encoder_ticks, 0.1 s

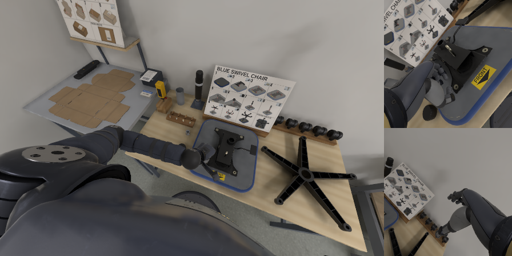R joints 62 86 -33 110 94 -61 5, 510 -386 534, 33 12 -94, 88 32 35, 94, tips 15 -8 124, 21 101 125, 4 101 125, -13 102 122, -27 99 105. L joints 34 34 -86 124 2 -77 69, 354 34 95, 0 0 -100, -93 36 0, 9, tips 18 -30 107, 18 -64 108, 6 -43 72, -10 -41 63, -21 -39 58. Torso joints 730. Base. Head 21 57. Camera 116 25 729, 51 20 -84, 36 -93 0
2759,3031,1674,3301,3119,1351,2108,94,15,-8,124,21,101,125,4,101,125,-13,102,122,-27,99,105,2440,2438,1072,3455,2075,1170,2834,9,18,-30,107,18,-64,108,6,-43,72,-10,-41,63,-21,-39,58,730,0,0,2048,2286,2694

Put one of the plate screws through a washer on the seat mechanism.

2759,3031,1674,3301,3119,1350,2108,94,15,-8,125,21,101,125,4,101,125,-13,102,122,-28,101,104,2459,2439,1083,3492,2103,1132,2827,8,18,-29,107,18,-64,108,6,-43,74,-10,-41,65,-21,-39,59,730,0,0,2048,2284,2693
